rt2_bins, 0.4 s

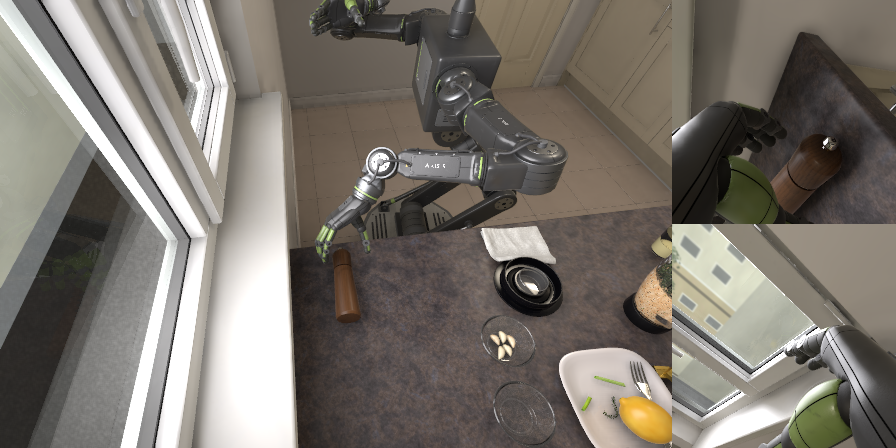R 363 100 377, 5 100 -6, 100 -5 6, 96, tips 15 -12 123, 21 106 124, 4 106 125, -13 107 122, -28 104 102. L 349 583 62, -12 56 -82, -99 -14 5, 85, tips 15 3 125, 21 -96 126, 4 -97 126, -13 -97 122, -27 -97 105. Camera 357 1016 728, 2 -61 -79, -100 0 -2

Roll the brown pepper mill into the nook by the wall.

0 128 128 128 128 128 128 0 128 128 128 128 128 128 128 128 128 128 128 128 128 128 128 115 142 142 80 133 136 30 128 128 128 128 128 128 128 128 128 128 128 128 128 128 128
